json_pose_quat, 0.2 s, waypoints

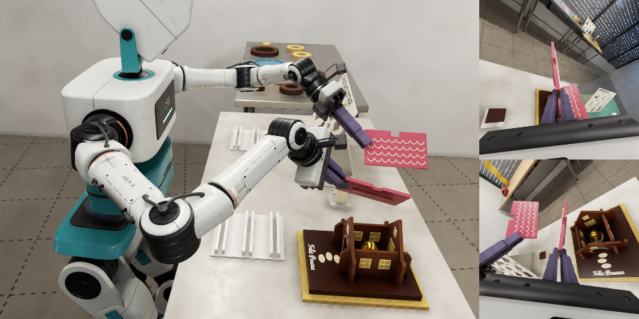R 591 -119 213, 56 48 -67, -19 -71 -68, 8. L 659 6 263, 65 -54 -54, 1 -71 71, 7. Base. Camera 404 -1013 736, -6 88 -47, 100 8 2
{"right": {"position": [0.591, -0.119, 0.213], "rotation": [0.325, -0.892, 0.196, -0.245], "gripper": 0.008}, "left": {"position": [0.659, 0.006, 0.263], "rotation": [0.358, 0.868, 0.135, 0.318], "gripper": 0.007}, "base": [0.000, 0.000, 0.000]}

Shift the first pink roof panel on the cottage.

{"right": {"position": [0.591, -0.120, 0.187], "rotation": [0.348, -0.878, 0.151, -0.291], "gripper": 0.000}, "left": {"rotation": [0.359, 0.867, 0.134, 0.320], "gripper": 0.000}, "base": [0.000, 0.000, 0.001]}
